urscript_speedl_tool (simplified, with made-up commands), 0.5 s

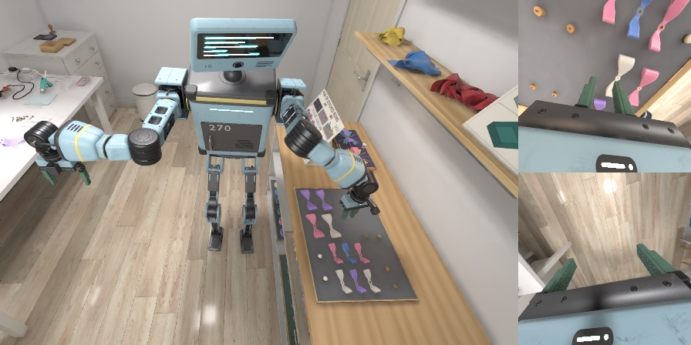R -640 742 673, -1 100 1, 100 1 3, 110. L 447 864 671, -1 100 1, -96 0 -28, 30. Base. Camera 969, 6 69 72, 100 -8 0

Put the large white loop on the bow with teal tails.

right: speedl(in_tool([0.000, 0.000, 0.000, 0.00, 0.00, 0.00]), a=5)
right: rq_move(0)
left: speedl(in_tool([0.000, 0.000, 0.000, 0.00, 0.00, 0.00]), a=5)
left: rq_move(185)
set_base([-0.082, -0.027, -0.136])
